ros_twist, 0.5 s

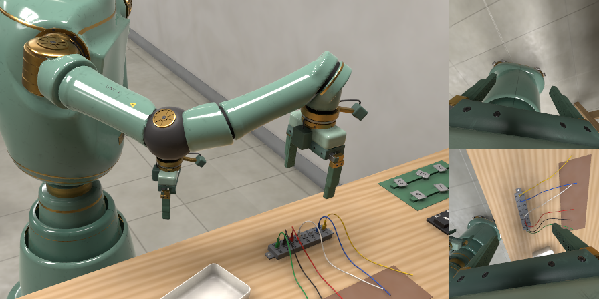R 608 -329 998, -1 0 -100, 57 -82 0, 110. L 285 -8 669, 0 0 -100, 0 -100 0, 110. Camera 461 -1193 1555, -2 86 -51, 100 6 5

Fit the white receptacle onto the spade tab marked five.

right_twist: {linear: {x: 0.001, y: 0.000, z: 0.010}, angular: {x: 0.00, y: 0.00, z: 0.00}}
right_gripper: {position: 0.110}
left_twist: {linear: {x: 0.000, y: 0.000, z: 0.000}, angular: {x: 0.00, y: 0.00, z: 0.00}}
left_gripper: {position: 0.110}
